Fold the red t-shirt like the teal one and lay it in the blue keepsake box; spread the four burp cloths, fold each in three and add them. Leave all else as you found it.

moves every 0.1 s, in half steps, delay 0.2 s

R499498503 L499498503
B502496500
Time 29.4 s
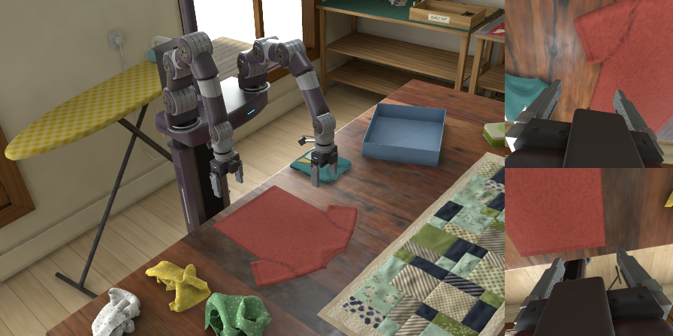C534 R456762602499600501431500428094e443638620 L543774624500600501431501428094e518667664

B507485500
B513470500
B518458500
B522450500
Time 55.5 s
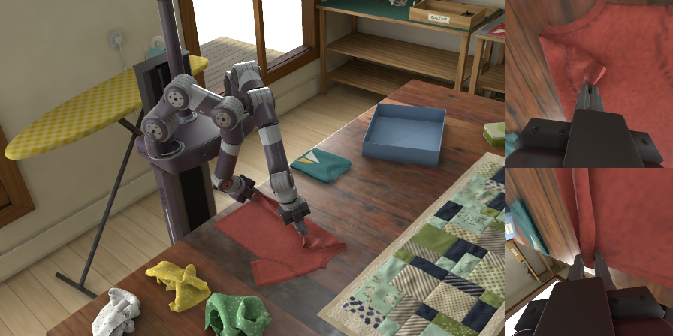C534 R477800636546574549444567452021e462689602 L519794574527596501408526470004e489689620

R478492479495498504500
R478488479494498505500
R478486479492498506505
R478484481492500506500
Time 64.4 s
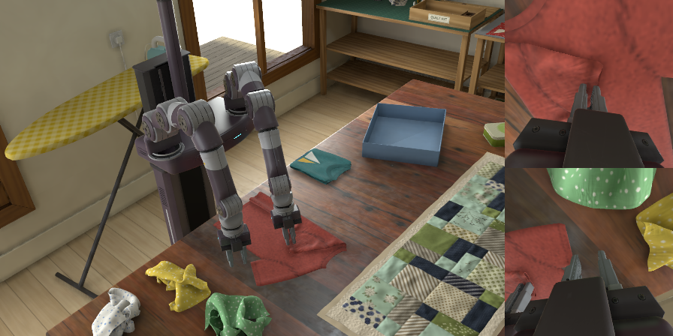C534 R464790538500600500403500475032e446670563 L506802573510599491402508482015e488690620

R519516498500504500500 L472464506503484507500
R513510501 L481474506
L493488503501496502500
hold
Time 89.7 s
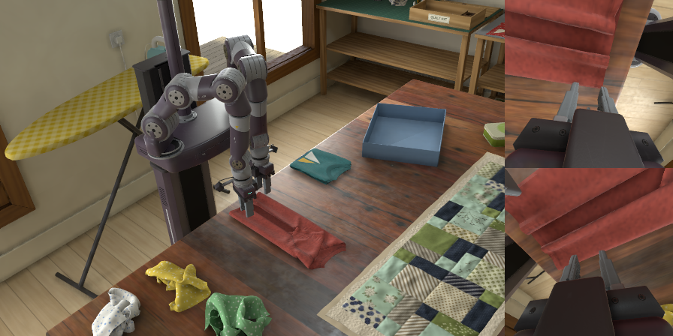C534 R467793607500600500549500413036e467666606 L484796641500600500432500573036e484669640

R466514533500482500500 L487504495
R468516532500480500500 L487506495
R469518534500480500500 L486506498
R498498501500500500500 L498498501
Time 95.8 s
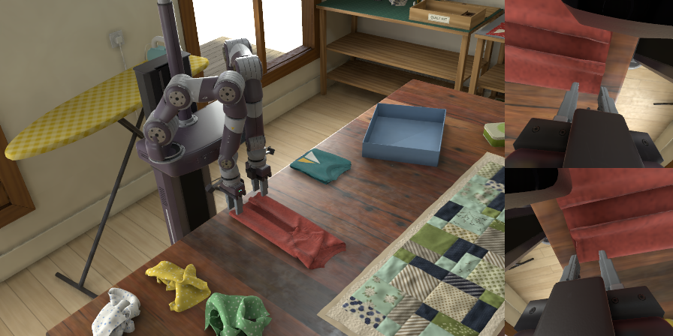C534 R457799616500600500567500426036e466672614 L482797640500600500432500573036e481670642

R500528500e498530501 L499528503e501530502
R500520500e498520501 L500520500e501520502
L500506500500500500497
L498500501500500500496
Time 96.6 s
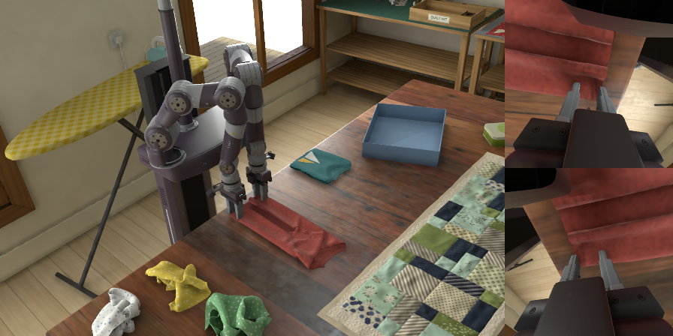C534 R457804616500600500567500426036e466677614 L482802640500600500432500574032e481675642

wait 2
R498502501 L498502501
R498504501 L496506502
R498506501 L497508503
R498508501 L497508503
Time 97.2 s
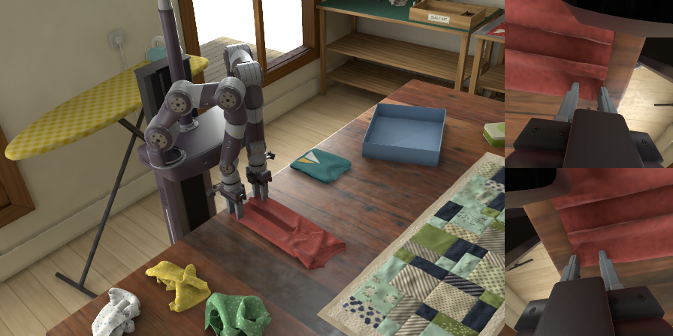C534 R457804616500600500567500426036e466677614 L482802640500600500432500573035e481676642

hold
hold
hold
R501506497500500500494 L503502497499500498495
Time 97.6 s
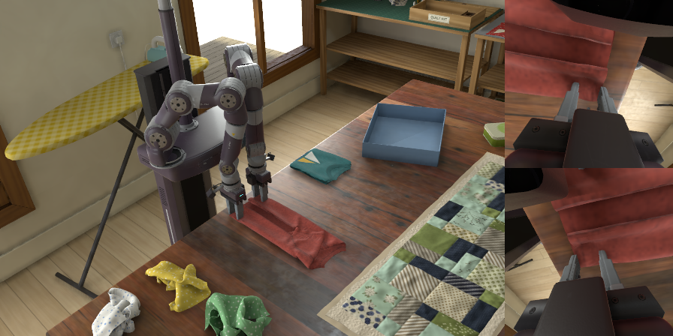C534 R457804616500600500567500426036e466678614 L481804640500600500432500573035e481677641

R504506494500500500490 L506502493499500498490
R506506493 L506500493
R506506495499500498494 L504500494500500500496
R506506495 L504502494
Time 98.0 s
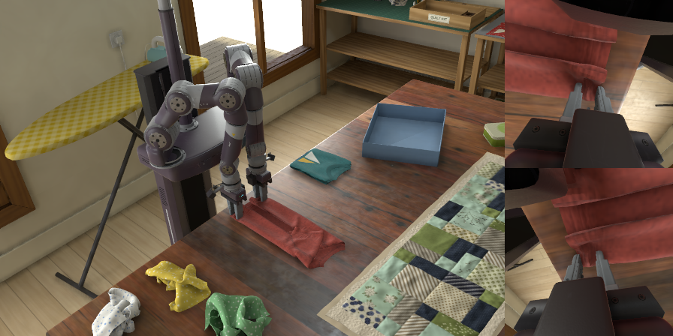C534 R458805615500600500567500426027e466678613 L482804639501600500432500573025e481677641

R506506495500500500495 L504502494500500500494
R506506493 L504502494
R504506494500500500495 L504502494500500500495
R505506496 L506502493
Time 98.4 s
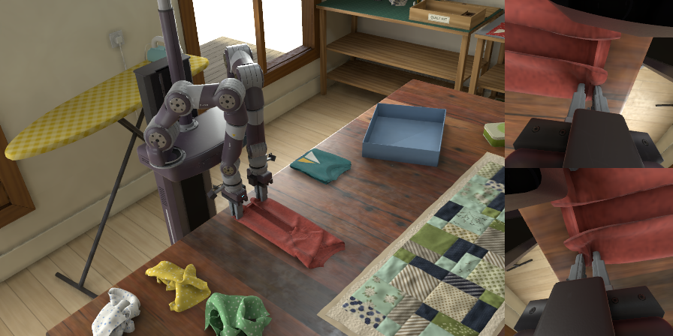C534 R459805614500600500567501426016e466677612 L483804638500600500432500574016e482677641

R505506496499500498494 L505502496500500500494
R506506493499500498494 L505502496500500500494
R506506493 L504504494
L504502494e504504494
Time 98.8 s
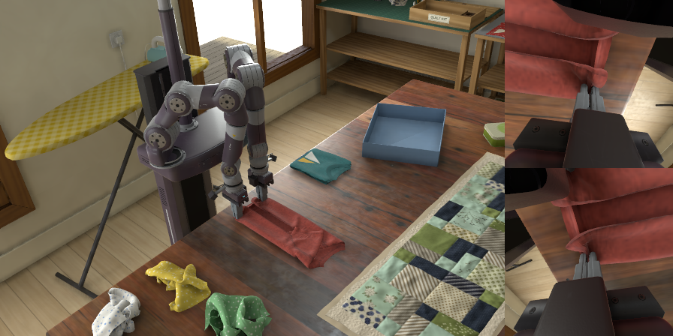C534 R459805613500600500567500426004e466677611 L484803638500600500432500573007e482677641

Le504502494
hold
hold
hold
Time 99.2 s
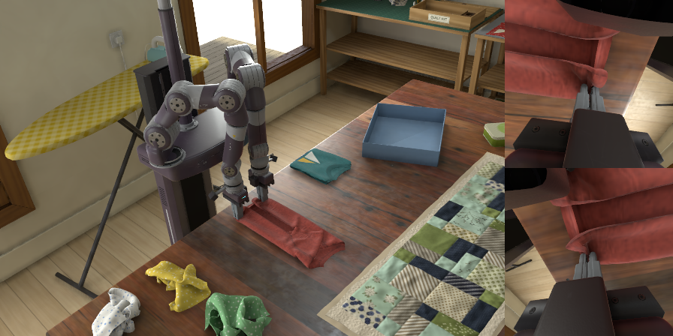C534 R460805613500600501567500426004e467677611 L484803637500600501432500573007e483677640

R503492497 L503490497
R503478497 L506476493
R503468497 L507466490
R501460497 L507460490
R504456494 L507456490
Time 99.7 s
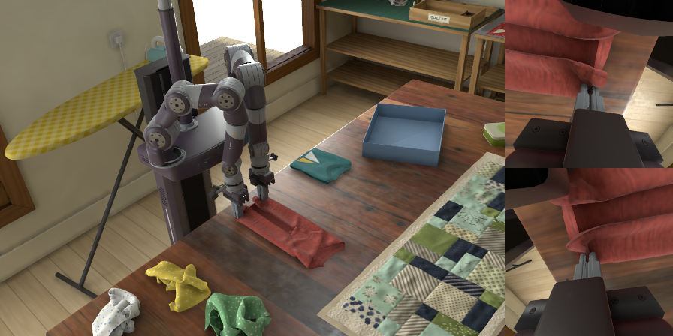C534 R460802612500600501567500426004e464673611 L485800636500600500432500573006e483673641

R507452490 L510452489
R513448485 L515450485
R516448482 L518450481
R516456482 L516456482
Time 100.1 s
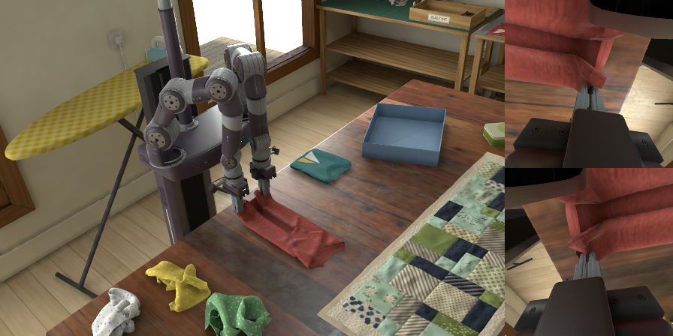C534 R462792610501600500567500426004e458663610 L487791633500600500432500573006e484663642

R515464485e469472499 L513464485
R513468485e467478499 L511470486
R516462482500500500500 L514466483
R526450471 L524450471
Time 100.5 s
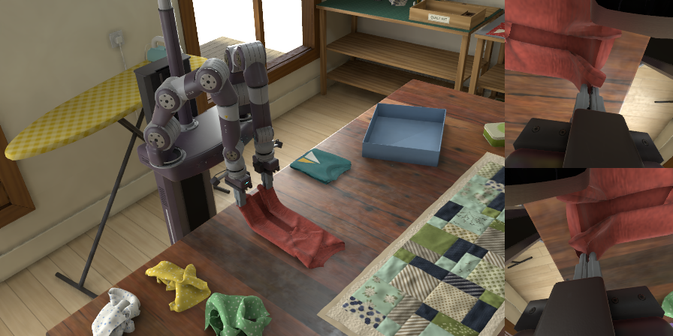C534 R465784607500600500567500426004e452657610 L491782630500600500432500574006e484657647

R537442459 L537442459
R542444453 L544444452
R543452450 L546452451
R542464453 L542464453
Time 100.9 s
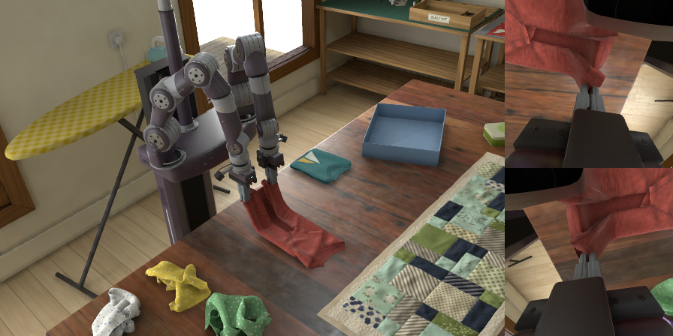C534 R472773600500600500567500426004e445650608 L497772623500600500432500573006e485652651

R539472454 L539474456
R536480458 L537480459
R537482459 L535484460
R538486459 L538488457
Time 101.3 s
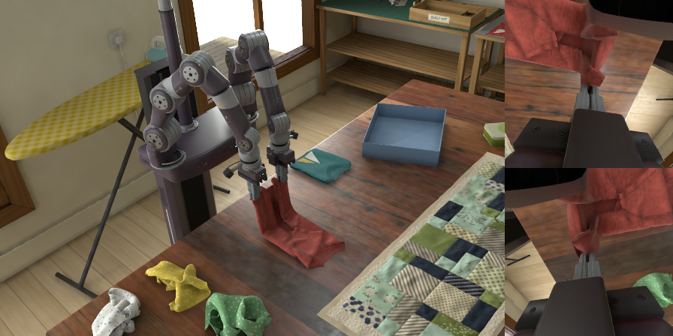C534 R481766590500600501567500426004e445650604 L506765613500600501432500573006e488652649

R540494453 L542494453497500499500
R548504446497500499500 L549502447
R554512441497500497500 L553512441497500497500
R554518441496500495500 L554520441496500495500
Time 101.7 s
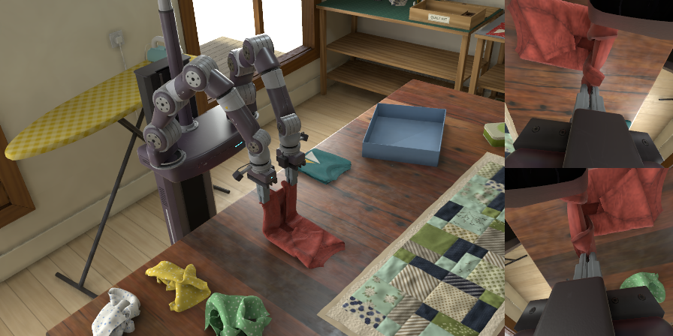C534 R489764580500600501567500426004e450654599 L515763603500600500432500573006e493657644

R552524444493500494500 L552526444495500494500
R544528452493500494500 L544528452493500494500
R538530457493500494500 L538530459493500494500
R534532463495500494500 L534532463493500494500
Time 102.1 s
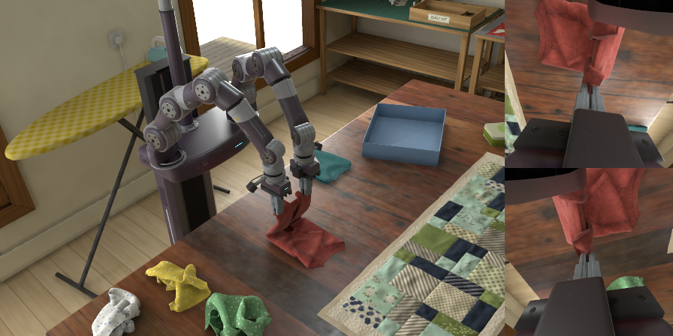C534 R501769568502600498568497426004e456663593 L526768591503600498432503573006e499666637

R531536466495500494500 L529536467495500494500
R528538470495500494500 L526538471495500494500
R525536473493500494500 L524536471493500494500
R522534477 L523536474493500494500
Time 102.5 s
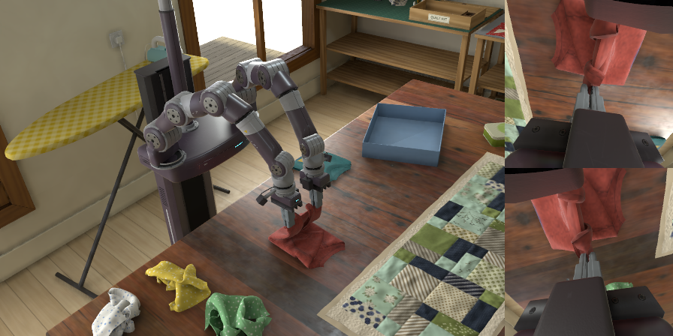C534 R508776560506600495567492427004e461671588 L533775583506600495432508573006e503675632

R521534478496500495500 L521536478496500495500
R519536478496500495500 L518536481496500495500
R518536481496500495500 L516534482496500495500
R515532485496500495500 L514532483496500495500
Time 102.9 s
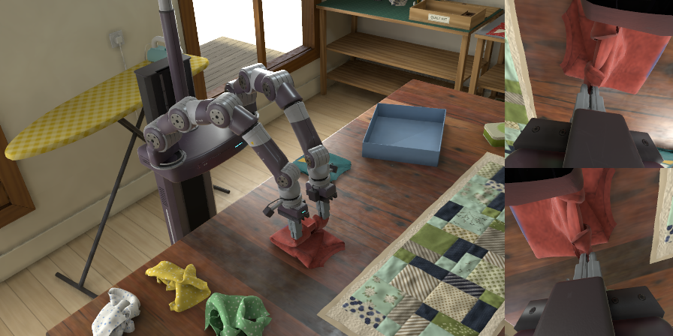C534 R513784554508599492567488427004e465680585 L538783578509599492433512573006e505683628

R513530485496500495500 L513532485496500495500
R510528489496500495500 L510528489
R509528491 L509526491497500497500
R506526493 L506526493
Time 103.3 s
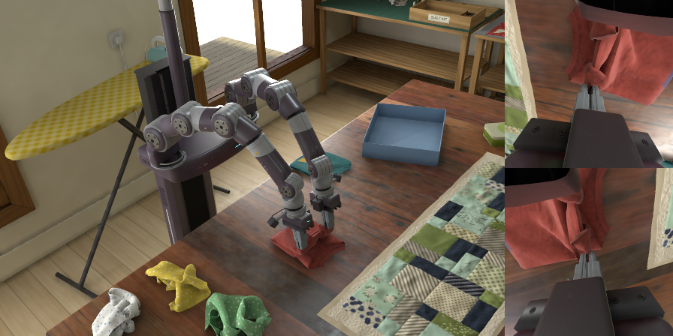C534 R516790551511599490567485427004e466685584 L541789574511599490433515573006e507689627

R504520494499500498500 L505520496
L502510499
R498502501497500499500 L498502501499500498500
R499498503
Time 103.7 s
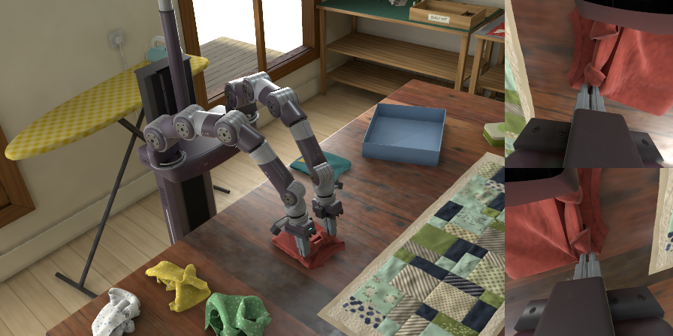C534 R518796549512599489567483427004e468691582 L543795572512599489433517573006e508695625

L499496503
hold
hold
hold
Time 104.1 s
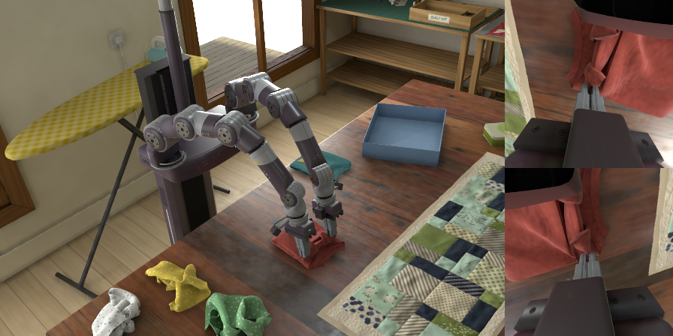C534 R518797549512598488567483427004e468691583 L543795573513598488433517573006e508695625

R487472515503500503500 L485472515502500504500
R474446529506500504500 L474446529504500505500
R464434538507500506500 L468434536505500506500
R463438541506500508500 L463440539508500507500
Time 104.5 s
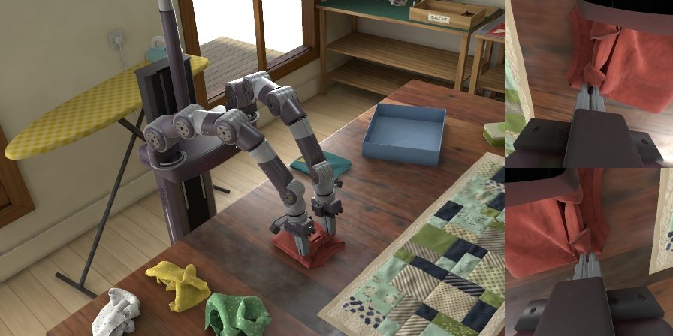C534 R516792552511599490567485427004e466685584 L541790575511599490433515573006e507689627

R463446541506500508500 L463446539507500506500
R463450541505500506500 L464448538507500506500
R462452541507500506500 L463450541505500506500
R460454542 L462454543505500506500
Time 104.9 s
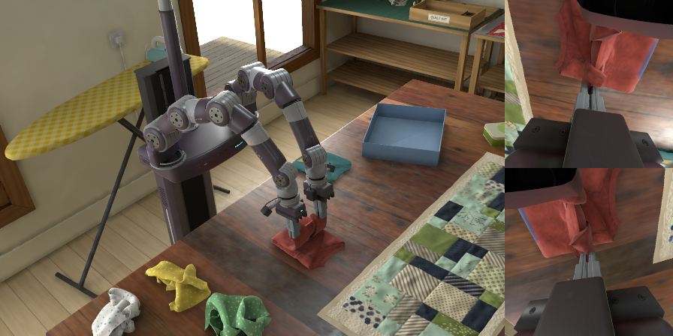C534 R508780560507600493567491427004e462673588 L534779583507600494432509573006e503676631

R459462545504500505500 L461460544504500505500
R458470547505500506500 L457468546506500504500
R453476552505500506500 L453474552504500505500
R448480556 L449480558504500505500
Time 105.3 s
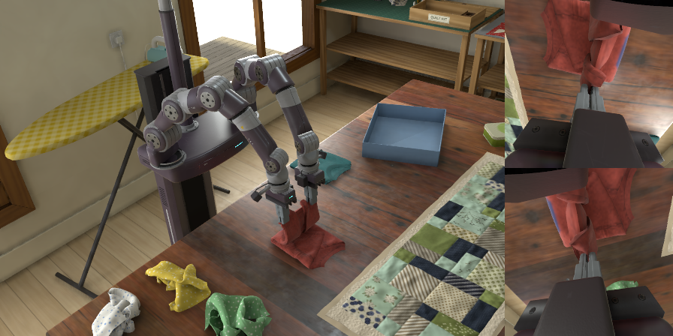C534 R501773567504600496568494427004e457665592 L527771591504600496432506573006e500668636

R445484562503500503500 L443484563
R445486562503500503500 L444486560503502503500
R453492552503500503500 L453488552
R469494534503500503500 L469494534503500503500
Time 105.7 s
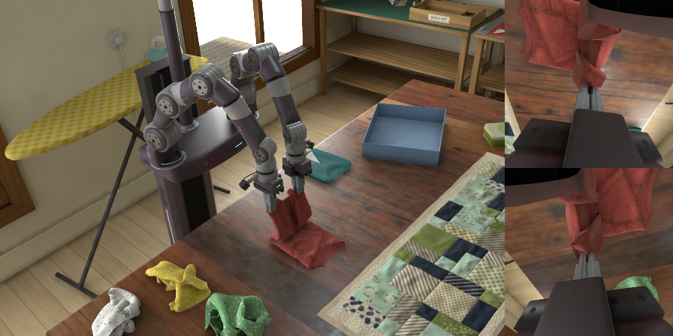C534 R489769580502600498568498426004e450655600 L515768604502600498432503574006e493658644

R495502504 L497500503
R522508475 L522508475
R541514455501500502500 L539514456
R546516446 L547518448
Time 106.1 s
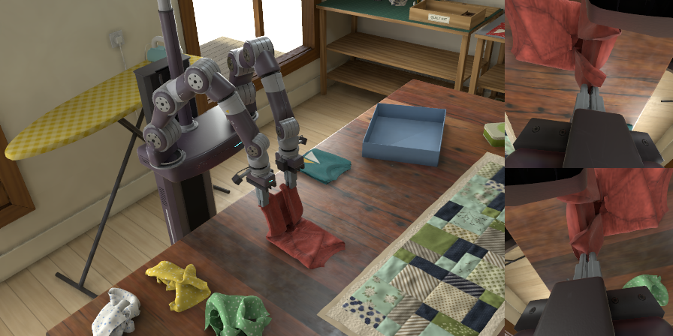C534 R488769582501600500568499426004e450655600 L513768605501600500432501574006e492657644

R542518453 L544520452500500500500
R535520460 L537520459
R533524466 L531524466
R531526466 L530526469
